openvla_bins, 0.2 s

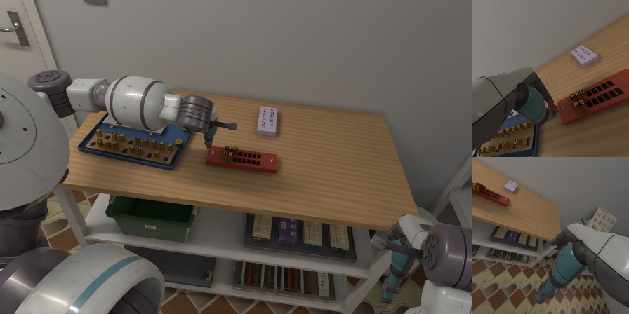R 318 216 662, -6 72 69, 43 -60 67, 119, tips 21 -13 152, 30 130 154, 6 130 155. L -89 -59 1100, -5 64 77, -5 77 -64, 1, tips 21 -42 153, 24 -73 155, 9 -55 79. Base. Camera 831, 6 -72 -69

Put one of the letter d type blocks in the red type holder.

128 128 128 128 128 128 255 128 128 128 128 128 128 128 128 128 161 134 127 130 127 126 1 128 128 128 128 128 128 128 128 128 128 128 128
